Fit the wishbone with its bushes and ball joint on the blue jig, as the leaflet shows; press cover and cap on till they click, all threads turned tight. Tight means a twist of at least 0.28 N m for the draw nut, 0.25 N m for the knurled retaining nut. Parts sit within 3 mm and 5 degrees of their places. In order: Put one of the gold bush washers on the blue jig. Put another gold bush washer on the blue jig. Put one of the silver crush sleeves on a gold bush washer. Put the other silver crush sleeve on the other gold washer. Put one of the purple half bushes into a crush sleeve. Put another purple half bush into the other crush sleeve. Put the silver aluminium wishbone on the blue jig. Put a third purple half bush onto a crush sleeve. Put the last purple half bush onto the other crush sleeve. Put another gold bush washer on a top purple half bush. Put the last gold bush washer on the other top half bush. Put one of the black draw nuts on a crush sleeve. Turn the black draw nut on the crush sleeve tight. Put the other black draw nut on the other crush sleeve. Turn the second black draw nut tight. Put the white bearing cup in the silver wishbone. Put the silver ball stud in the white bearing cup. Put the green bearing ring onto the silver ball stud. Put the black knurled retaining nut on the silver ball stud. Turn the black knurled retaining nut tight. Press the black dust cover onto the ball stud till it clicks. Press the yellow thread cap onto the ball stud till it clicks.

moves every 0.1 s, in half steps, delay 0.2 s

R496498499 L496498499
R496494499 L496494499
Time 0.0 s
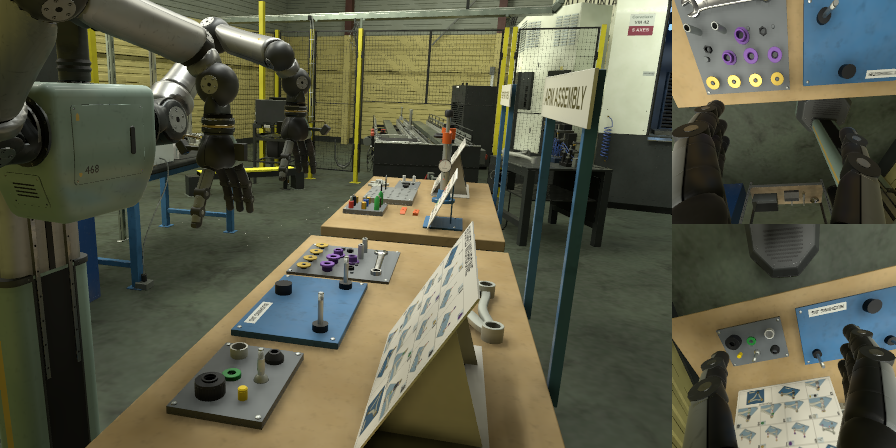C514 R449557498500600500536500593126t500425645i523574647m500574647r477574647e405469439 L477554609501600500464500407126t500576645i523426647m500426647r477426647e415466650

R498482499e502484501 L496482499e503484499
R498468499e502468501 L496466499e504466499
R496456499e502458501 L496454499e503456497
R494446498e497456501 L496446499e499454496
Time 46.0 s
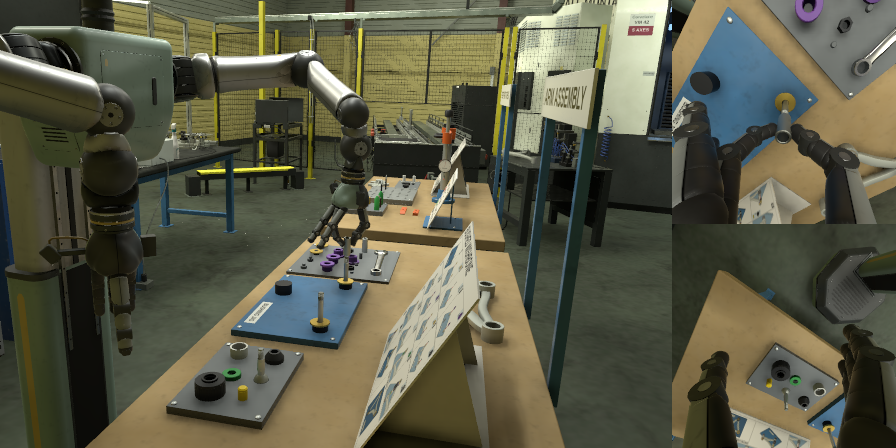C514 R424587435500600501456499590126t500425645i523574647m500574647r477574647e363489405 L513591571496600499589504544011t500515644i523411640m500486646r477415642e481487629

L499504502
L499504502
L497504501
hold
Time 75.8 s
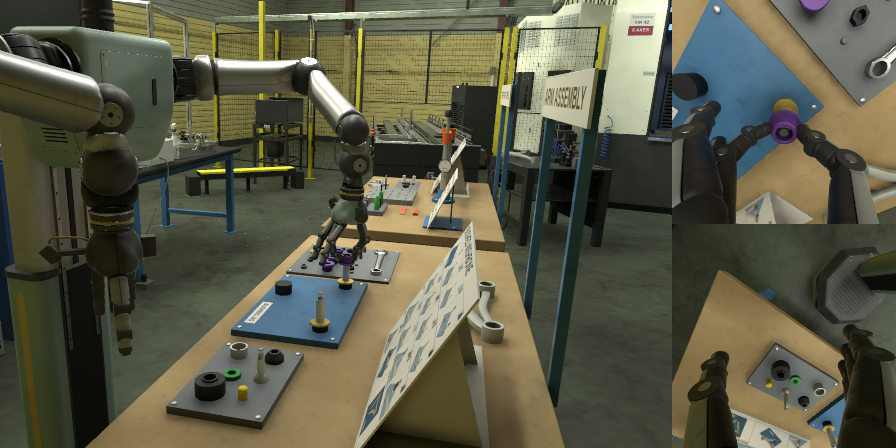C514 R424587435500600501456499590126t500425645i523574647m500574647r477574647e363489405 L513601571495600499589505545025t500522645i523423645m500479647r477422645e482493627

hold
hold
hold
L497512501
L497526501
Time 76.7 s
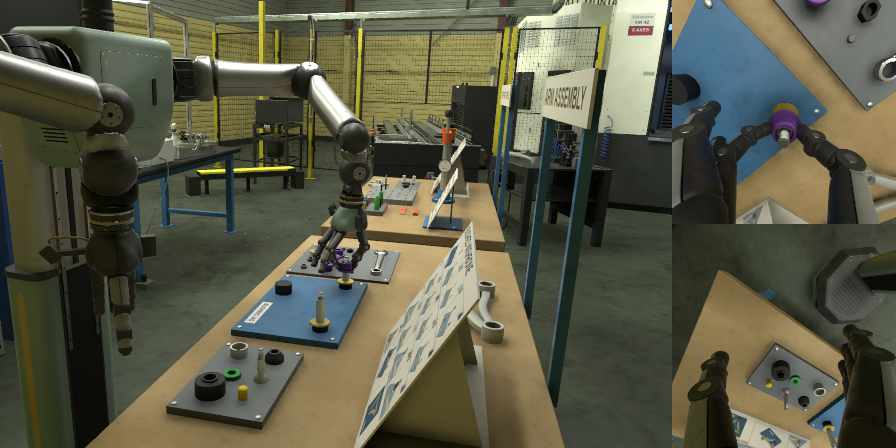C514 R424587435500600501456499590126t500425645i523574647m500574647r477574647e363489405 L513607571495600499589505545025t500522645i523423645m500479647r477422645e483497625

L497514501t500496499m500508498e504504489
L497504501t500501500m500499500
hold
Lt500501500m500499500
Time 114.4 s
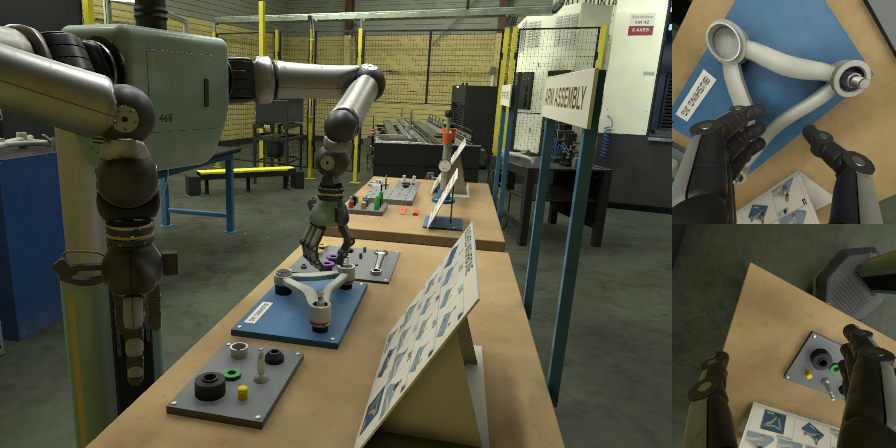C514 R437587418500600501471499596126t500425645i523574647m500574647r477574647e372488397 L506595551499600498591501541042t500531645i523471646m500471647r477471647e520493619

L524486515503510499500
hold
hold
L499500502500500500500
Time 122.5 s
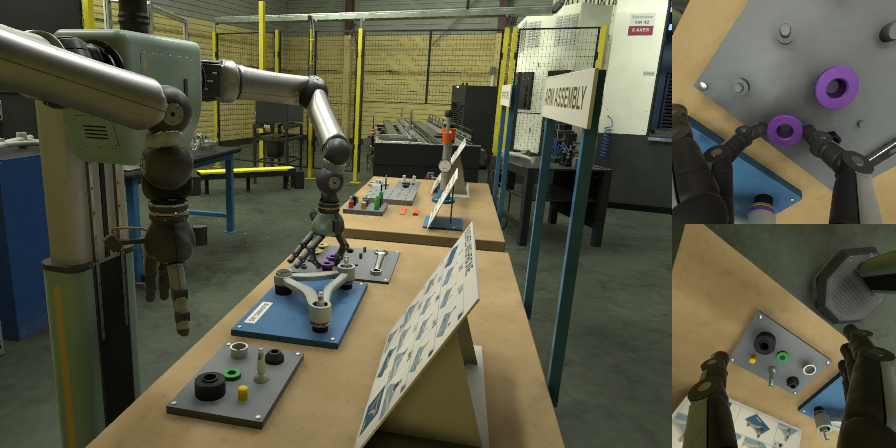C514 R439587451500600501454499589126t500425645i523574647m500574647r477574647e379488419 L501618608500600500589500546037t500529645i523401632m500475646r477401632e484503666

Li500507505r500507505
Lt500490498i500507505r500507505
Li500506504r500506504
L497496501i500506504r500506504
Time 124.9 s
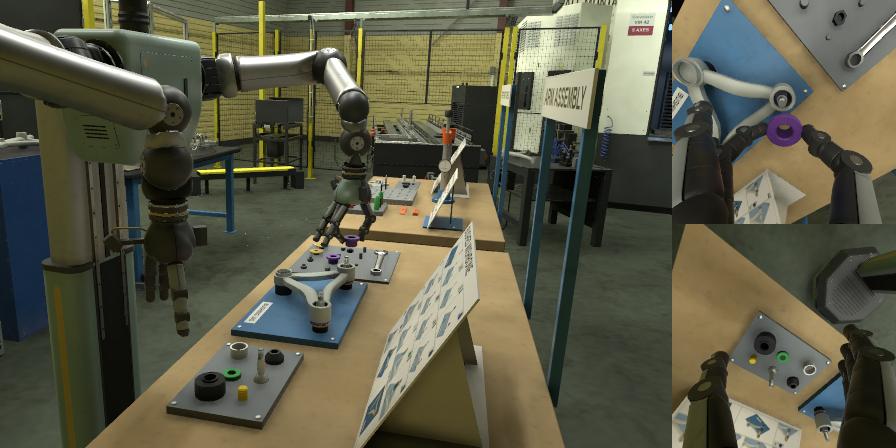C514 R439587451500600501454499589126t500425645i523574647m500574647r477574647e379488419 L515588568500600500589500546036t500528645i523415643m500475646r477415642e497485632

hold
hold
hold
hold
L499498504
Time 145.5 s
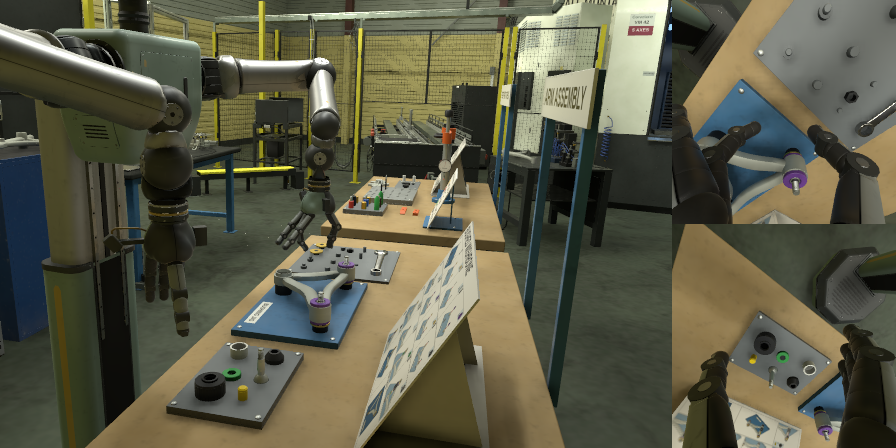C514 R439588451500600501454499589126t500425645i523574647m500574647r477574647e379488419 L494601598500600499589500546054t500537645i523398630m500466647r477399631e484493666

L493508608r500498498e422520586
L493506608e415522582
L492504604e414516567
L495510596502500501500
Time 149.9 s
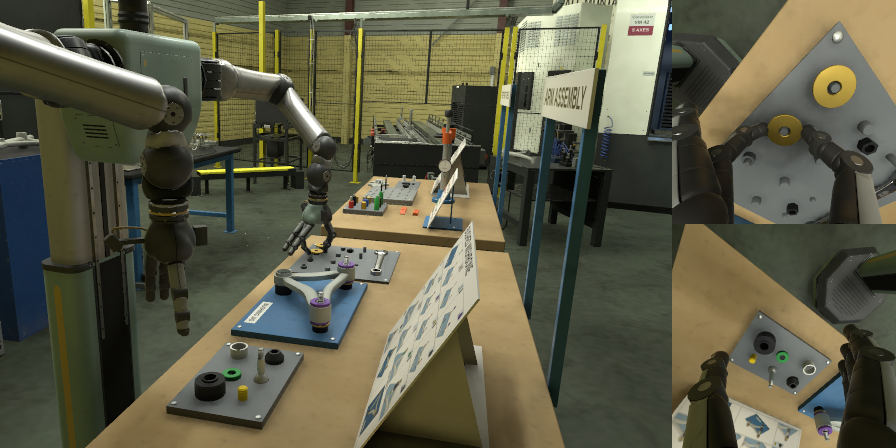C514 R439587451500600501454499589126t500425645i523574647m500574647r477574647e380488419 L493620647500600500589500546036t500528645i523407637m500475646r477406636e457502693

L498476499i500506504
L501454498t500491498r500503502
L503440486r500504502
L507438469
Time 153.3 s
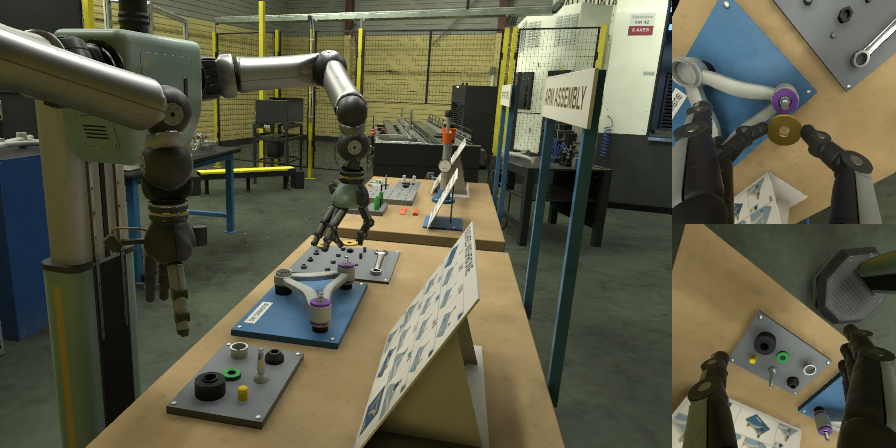C514 R439587451500600501454499589126t500425645i523574647m500574647r477574647e379488419 L514590567500600500589500546036t500528645i523415642m500475646r477422645e497487632

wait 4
L495510509499500502500
L492522516
L491528518499500502500
L493526514499500504500
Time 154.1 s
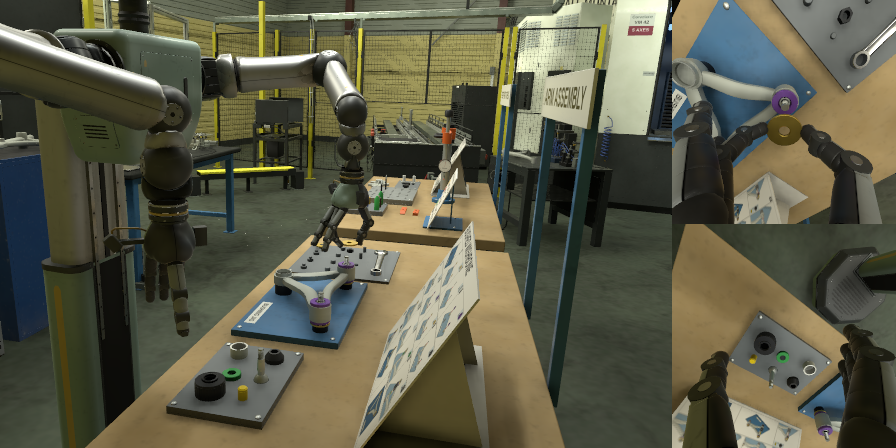C514 R439587451500600501454499589126t500425645i523574647m500574647r477574647e379488419 L513591568500600500589501546036t500528645i523415642m500475646r477422645e497488634

L495524509
L497520503
L499512502
hold
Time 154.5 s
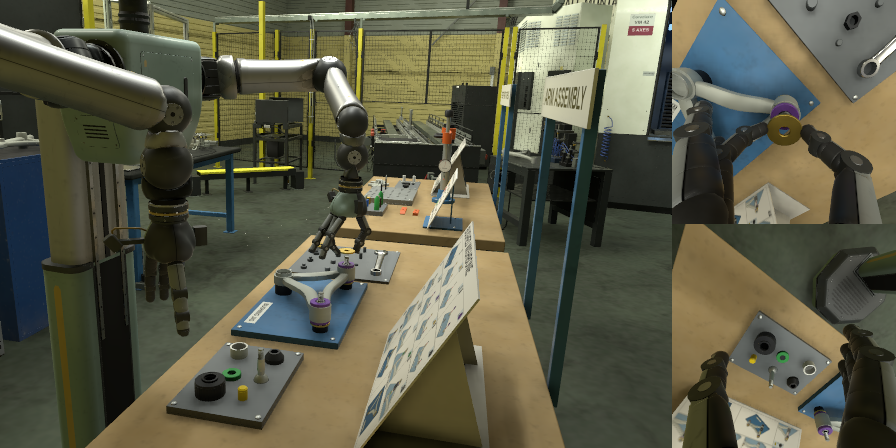C514 R439587451500600501454499589126t500425645i523574647m500574647r477574647e379488419 L512597570498600499589503546036t500528645i523415642m500475646r477422645e497492634

L497500503
hold
hold
hold
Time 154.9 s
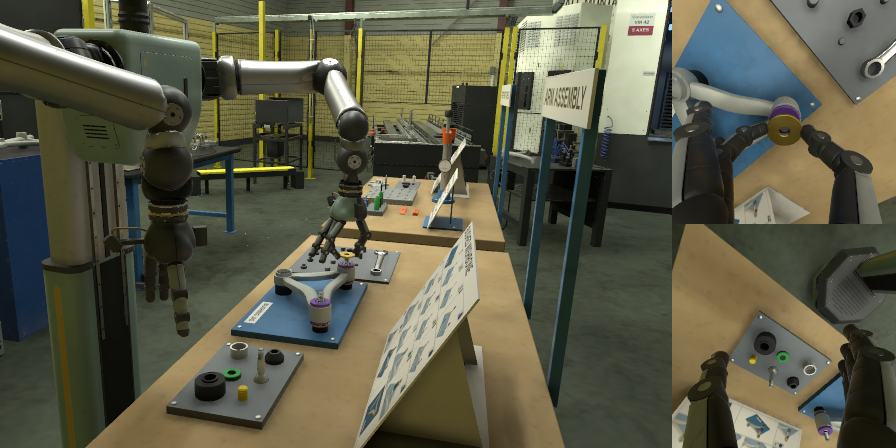C514 R439587451500600501454499589126t500425645i523574647m500574647r477574647e379488419 L512599570498600499589502546036t500528645i523415642m500475646r477422645e497492634

L499500502
L499502502
L497504501
L497504501
L499504504
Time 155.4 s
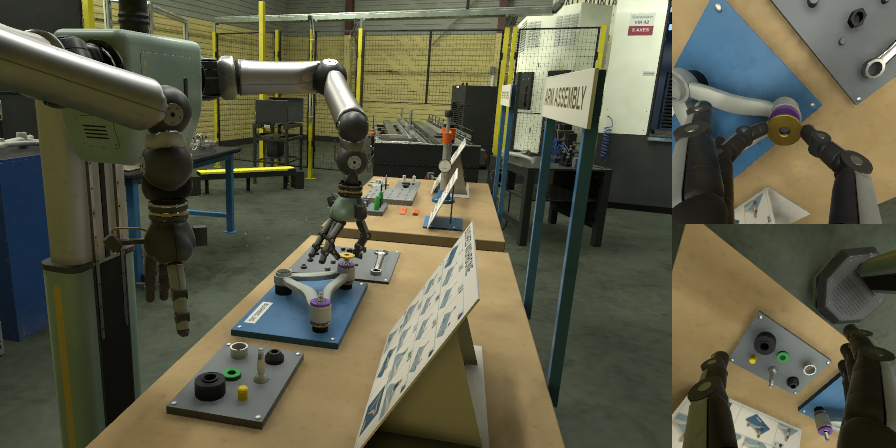C514 R439587451500600501454499589126t500425645i523574647m500574647r477574647e379488419 L512599570498600499589502546036t500528645i523415642m500475646r477422645e497492634

L499504504
hold
hold
hold
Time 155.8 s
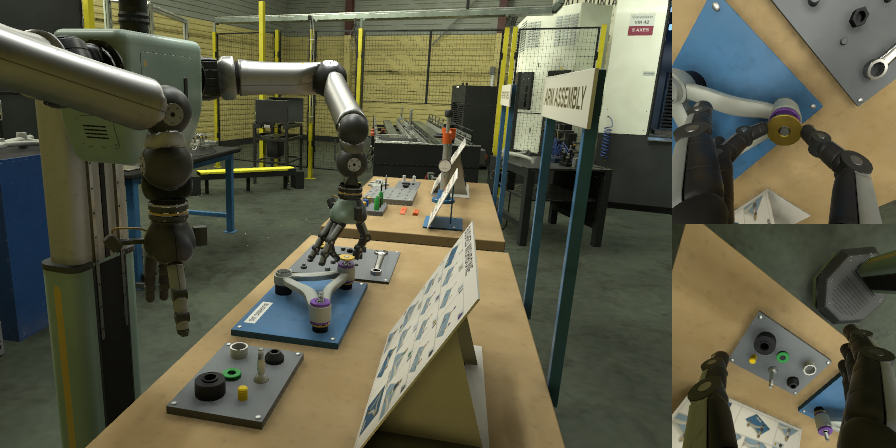C514 R439587451500600501454499589126t500425645i523574647m500574647r477574647e379488419 L512600570498600499589502546036t500528645i523415642m500475646r477422645e497493634

L497512501
L497524501t500493498m500510497
L499520502t500498499m500504499
Lt500501500m500499500
hold
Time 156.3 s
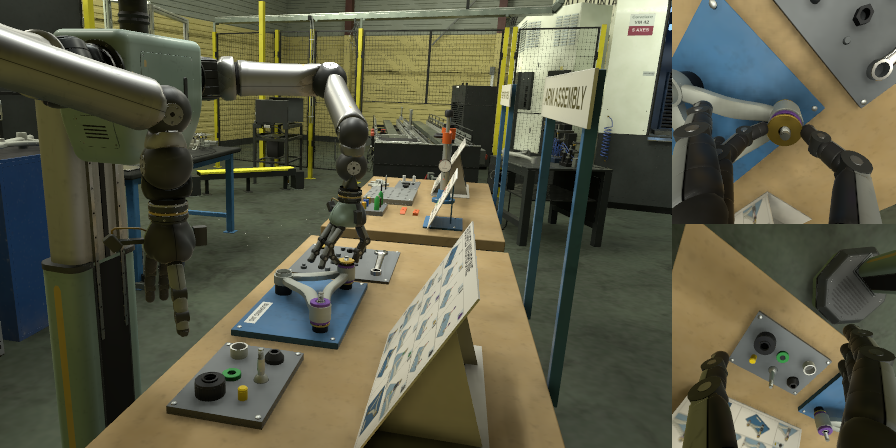C514 R439587451500600501454499589126t500425645i523574647m500574647r477574647e379488419 L512604570498600499589502546036t500528645i523415642m500475646r477422645e497495633

Lt500501500m500499500
Lt500501500
Lt500503500m500497500
Lt500505500m500496500
Lt500504500i500498499m500496500r500497499
Lt500502500i500491494m500497500r500488493
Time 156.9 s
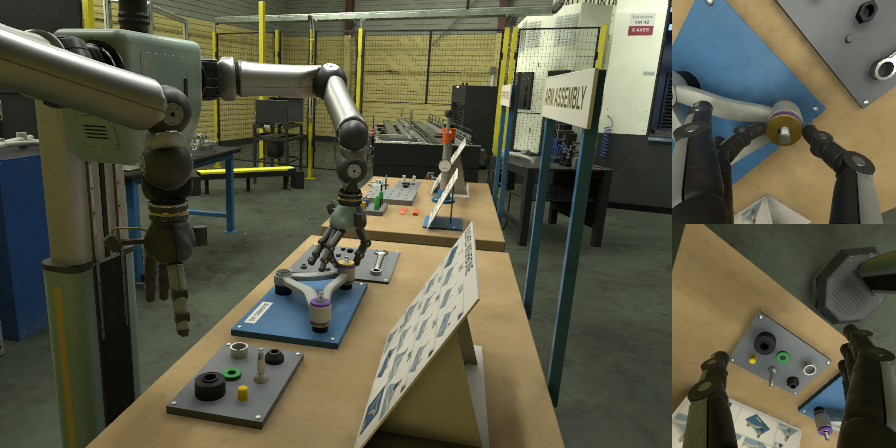C514 R439587451500600501454499589126t500425645i523574647m500574647r477574647e379488419 L512604570498600499589502546043t500532645i523415642m500471646r477422645e497495633

L497494503i500488491r500486492
L498476506i500492494r500486492
L498460510t500502500i500493495m500498500r500489492e497470508
L495460526t500503500m500497500r500491493e494472523
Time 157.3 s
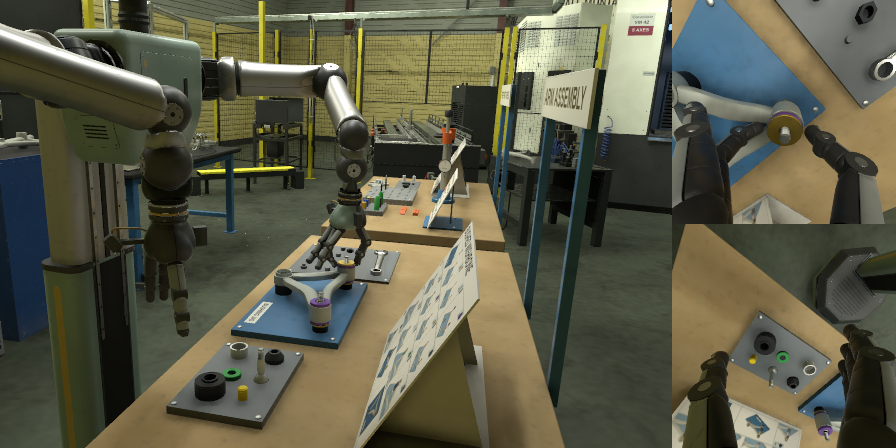C514 R439587451500600501454499589126t500425645i523574647m500574647r477574647e379488419 L512602571498600499589502546048t500533644i523408638m500468646r477408637e497494634

L487474546r500493494e489486543
L484494573i500495496e482494566
L481508593i500495495
L479514603
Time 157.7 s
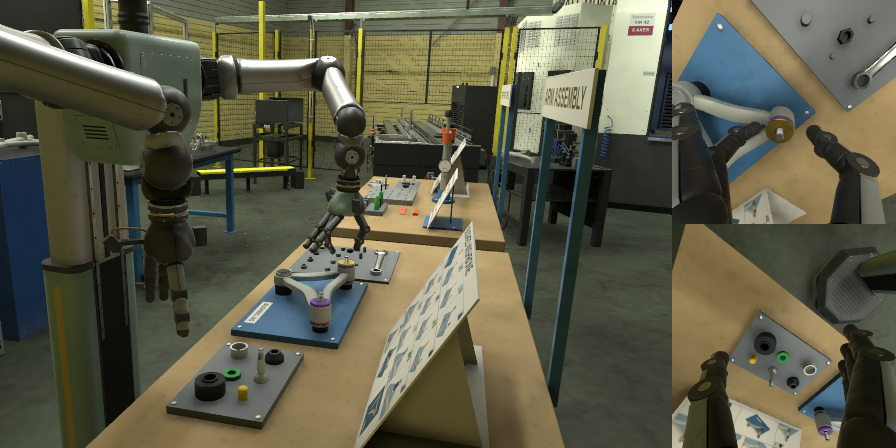C514 R439587451500600501454499589126t500425645i523574647m500574647r477574647e379488419 L511597580498600499589502546052t500536644i523402633m500466646r477399630e494490644

L479516603i500497497
L479516603i500498498
L479516599
L478516601501500498500e442524583
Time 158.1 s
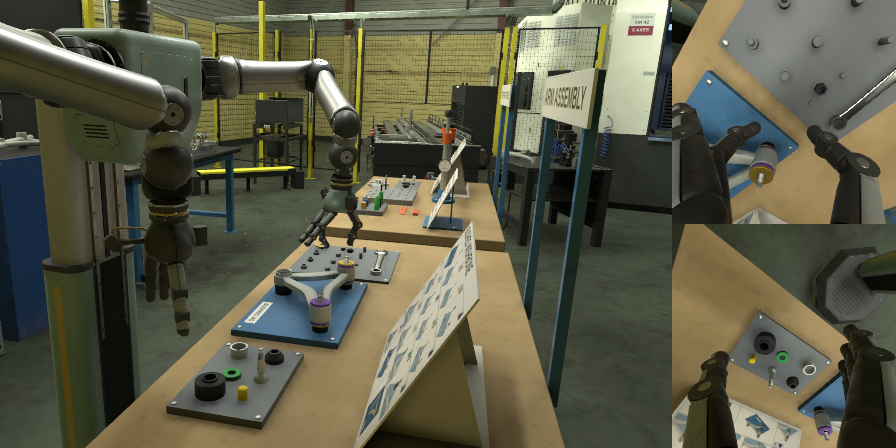C514 R439587451500600501454499589126t500425645i523574647m500574647r477574647e379488419 L507600602498600499589502546053t500536644i523401633m500465646r477398629e486492663

L478514601e438520576
L478514603i500498498e436516570
L478516601
L478518601
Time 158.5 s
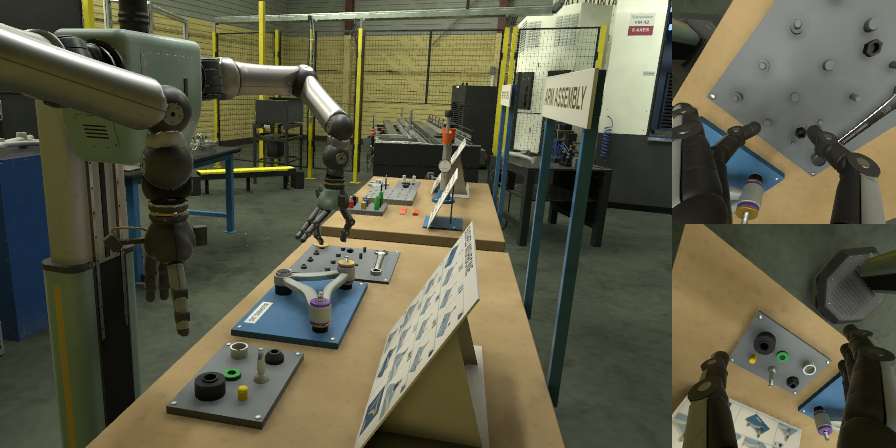C514 R439587451500600501454499589126t500425645i523574647m500574647r477574647e379487419 L503604625499600499589501546053t500536644i523403634m500465646r477398629e472496681

L480514601
L479514599
L479516599
L483516587
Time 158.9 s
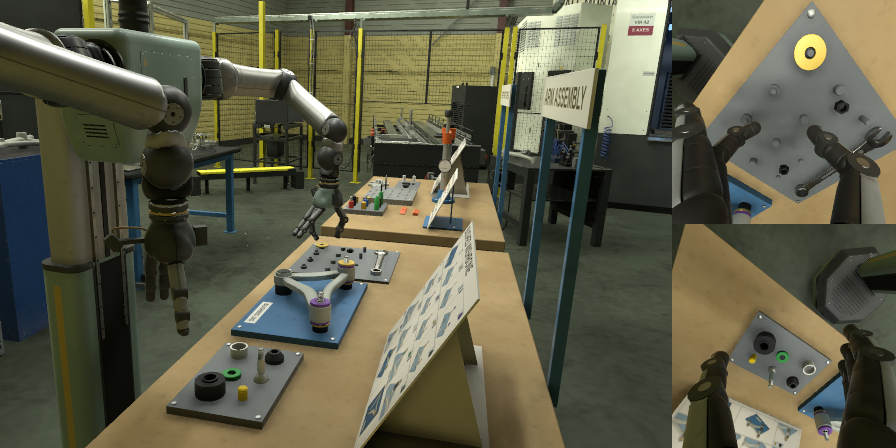C514 R439587451500600501454499589126t500425645i523574647m500574647r477574647e380487419 L499607647500600499589501546053t500536644i523404635m500465646r477398629e456498694

L485516571
L490522545i500496497
L494526521
L497518508
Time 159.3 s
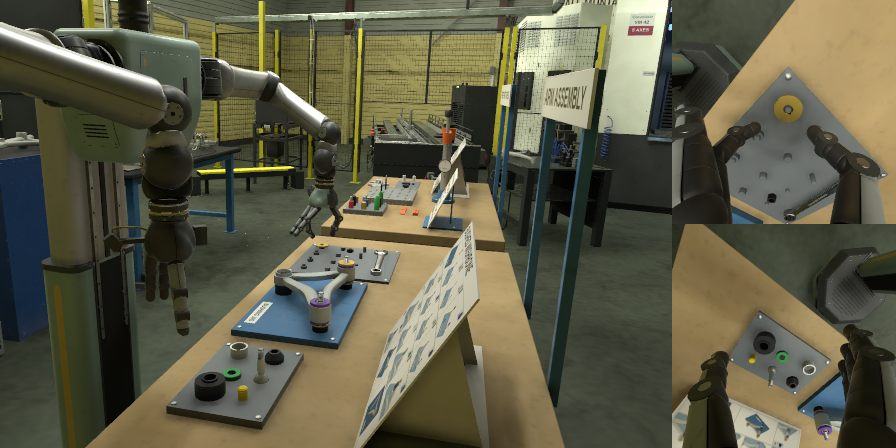C514 R439587451500600501454500589126t500425645i523574647m500574647r477574647e380487419 L497612663500600500589501546053t500536644i523404635m500465646r477398629e446500699

L497508501i500496496
L496502501i500496496
hold
Li500497498
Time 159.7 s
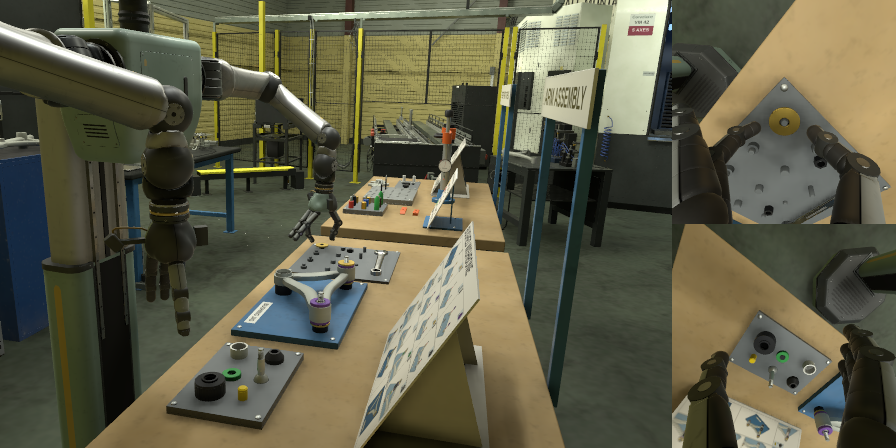C514 R439587451500600501454499589126t500425645i523574647m500574647r477574647e380487419 L497615664500600500589500546053t500536644i523401633m500465646r477398629e446500698

hold
Li500496496
Li500498498
L499498497
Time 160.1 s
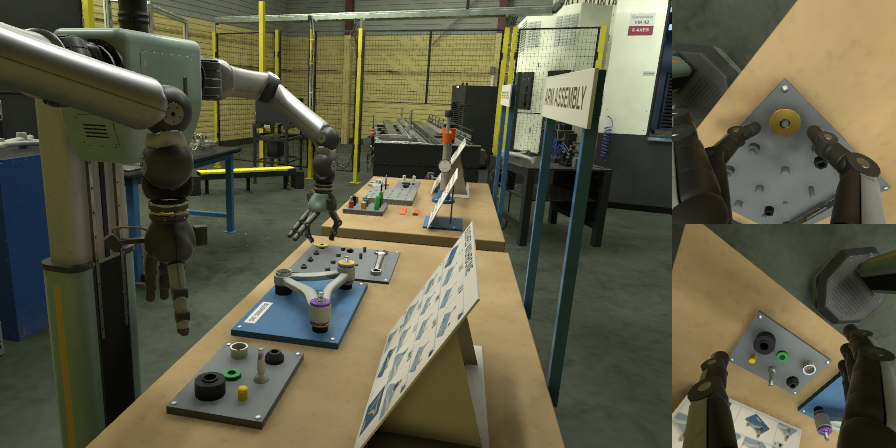C514 R439587451500600501454499589126t500425645i523574647m500574647r477574647e380487419 L496615664500600500589500546053t500536644i523399630m500465646r477398629e446500698

L499498496
hold
hold
hold
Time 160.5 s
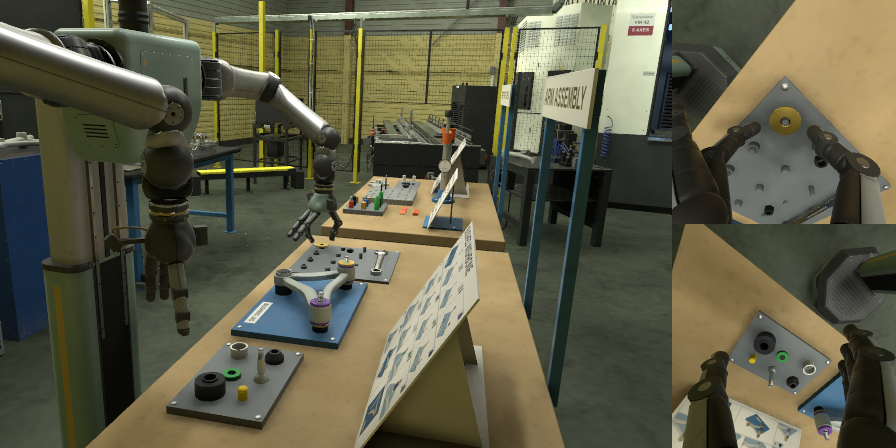C514 R439587451500600501454499589126t500425645i523574647m500574647r477574647e380487419 L497615663500600500589500546053t500536644i523398629m500465646r477398629e447500698

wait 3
L497510501
L499520504
L499522504
L497520501
hold
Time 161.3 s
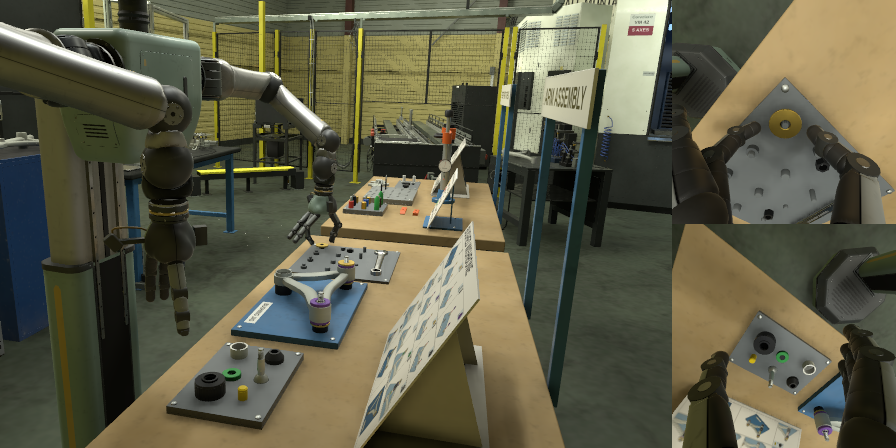C514 R439587451500600501454499589126t500425645i523574647m500574647r477574647e380487419 L497618664500600500589500546053t500536644i523398629m500465646r477398629e449501697

L498502499
hold
Lt500497500m500503500
Lt500493500m500507500
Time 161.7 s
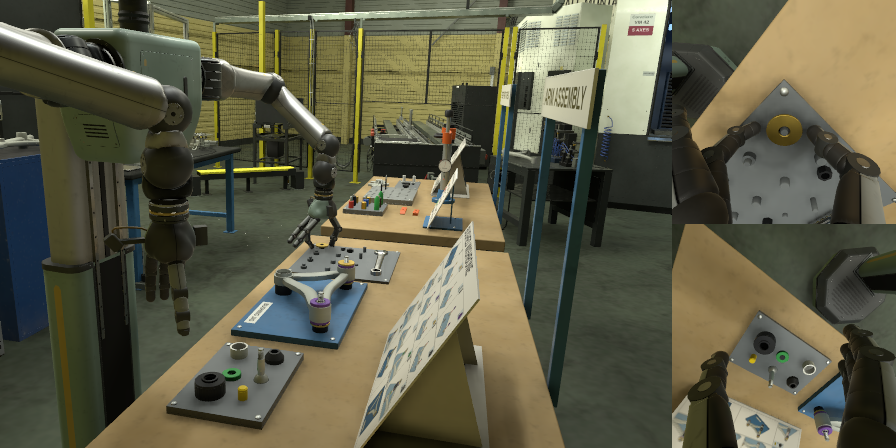C514 R439587451500600501454499589126t500425645i523574647m500574647r477574647e380487419 L497620664500600500589500546053t500536644i523398629m500465646r477398629e449501697

Lt500490500m500510500
Lt500498500m500503500
Lt500494499i500503503m500508498r500503503
Lt500490498i500506505m500513496r500506505
Li500506505m500514496
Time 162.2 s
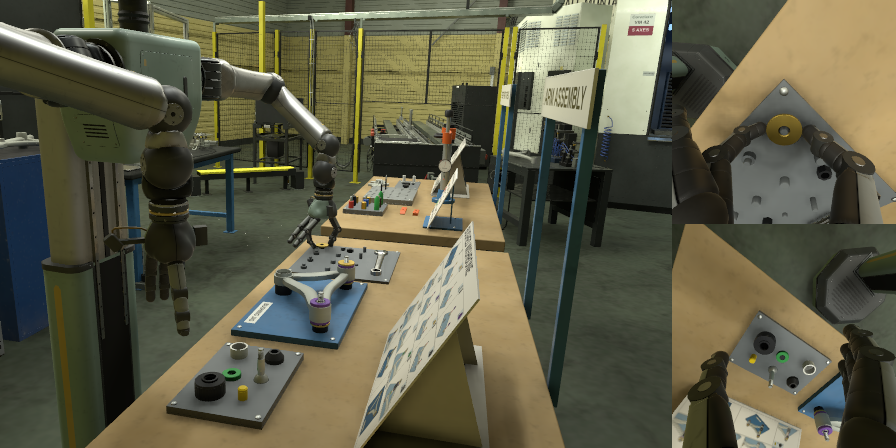C514 R439587451500600501454499589126t500425645i523574647m500574647r477574647e380487419 L497620664500600500589500546041t500531645i523398629m500472646r477398629e449501697

Li500506505m500512497r500506505
Lt500491498i500506505r500506505
Li500507505r500507505
Li500506504
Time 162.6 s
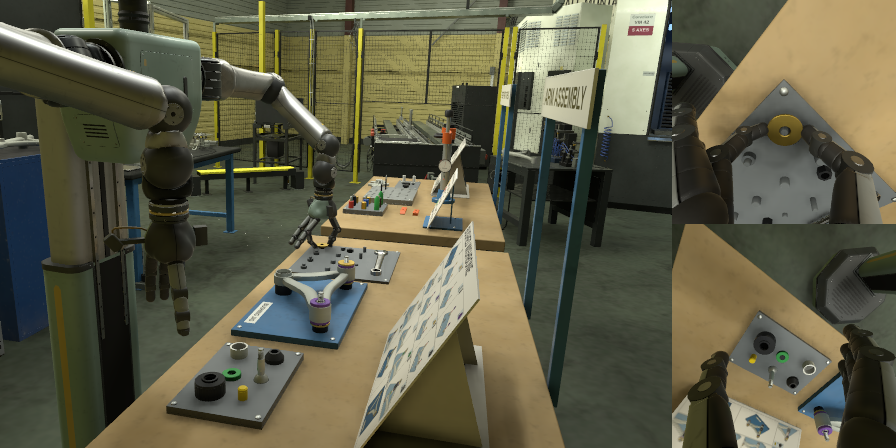C514 R439587451500600501454499589126t500425645i523574647m500574647r477574647e380487419 L497620664500600500589500546036t500529644i523404635m500475645r477404635e449501697

L497486501r500504502
L498462499i500504503r500505503
L502444490i500505503r500506503
L501440475i500503502r500506503
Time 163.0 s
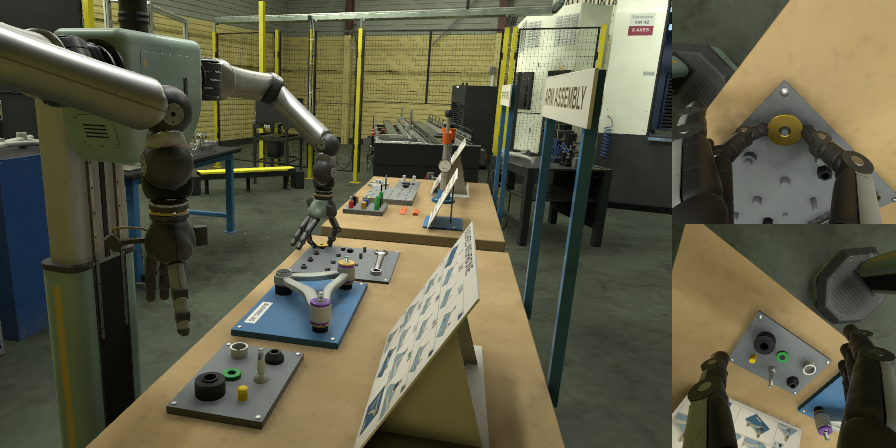C514 R439587451500600501454499589126t500425645i523574647m500574647r477574647e380487419 L496618664500600500589500546036t500528644i523411640m500475646r477411640e447500698

L499450449i500501500r500505502
L501466422i500501500r500505502
L501478403
L502484394i500503502r500503502
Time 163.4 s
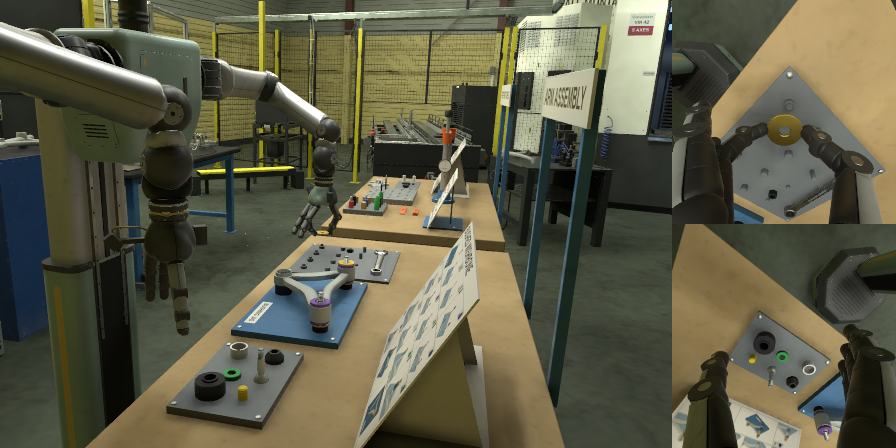C514 R439587451500600500454500589126t500425645i523574647m500574647r477574647e380487419 L497607656500600500589500546036t500528644i523415642m500475646r477419643e449499697

L500484394i500504502r500502501
L498484393500500500500
L498482393
L500482394
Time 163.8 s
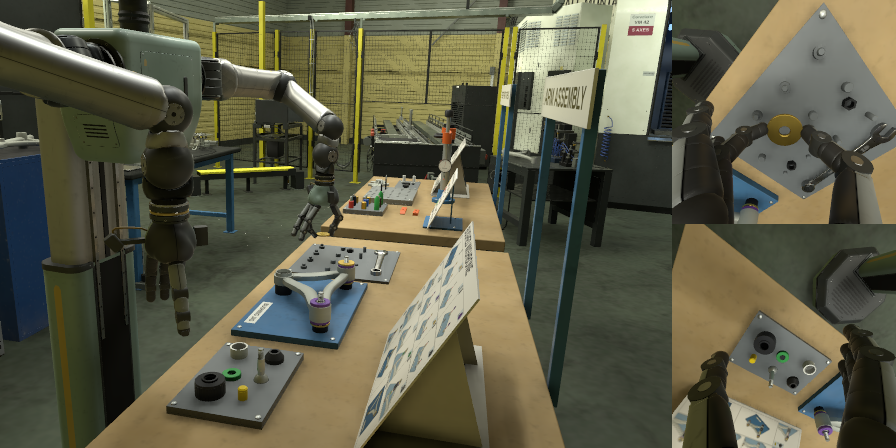C514 R439587451500600501454499589126t500425645i523574647m500574647r477574647e380487419 L497603633500600500589500546036t500528644i523418644m500475646r477422645e465499687

L502484394i500502500
L500484394500500500500e576492413
L500484394
L502482394
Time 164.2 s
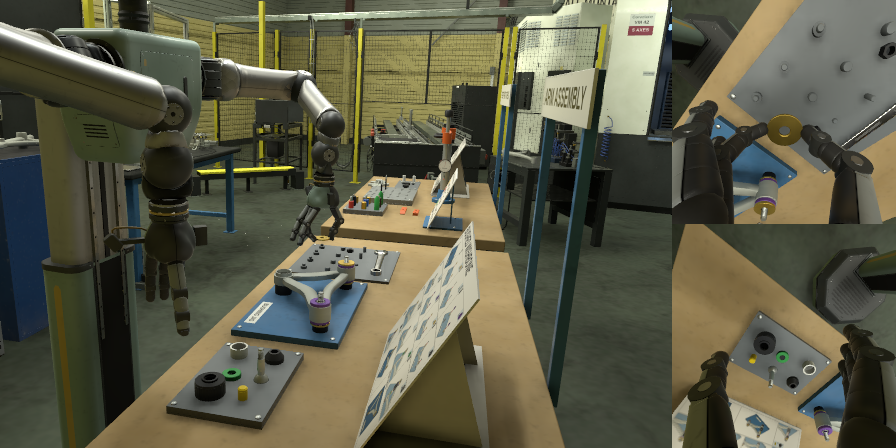C514 R439587451500600500454499589126t500425645i523574647m500574647r477574647e379488419 L497600609500600500589500546036t500528644i523421645m500475646r477422645e481498671

L500484394
L500484394e548476392
L502484394501500498500e543470388
L505482393e532484388
